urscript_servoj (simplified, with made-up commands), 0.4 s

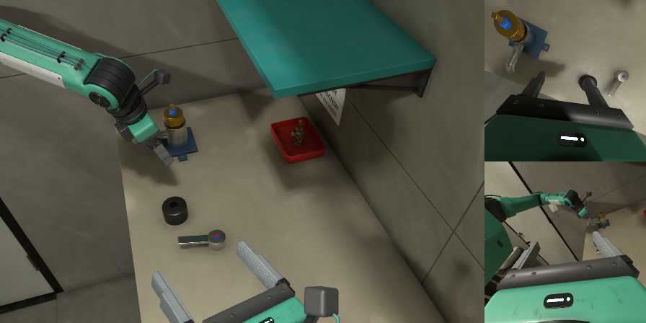R joints 13 33 -19 124 -71 63 -35, 427 -66 331, -5 100 -7, 94 2 -33, 110. L joints 64 68 -86 117 56 -66 -126, 530 356 142, 31 2 -95, -3 -100 -3, 80. Torso joints 795. Base. Camera 330 -305 773, 37 59 -72, 84 -55 -1
right: servoj([0.2245, 0.5802, -0.3289, 2.1639, -1.2365, 1.0912, -0.6127])
right: rq_move(0)
left: servoj([1.1178, 1.1949, -1.5033, 2.0423, 0.9745, -1.1568, -2.2050])
left: rq_move(69)
set_torso([0.795])
set_base([0.000, 0.000, 0.0000])

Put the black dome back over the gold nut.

left: servoj([0.9339, 1.1045, -1.5549, 2.1852, 0.4952, -1.1602, -1.7869])
set_base([0.000, 0.000, 0.0001])
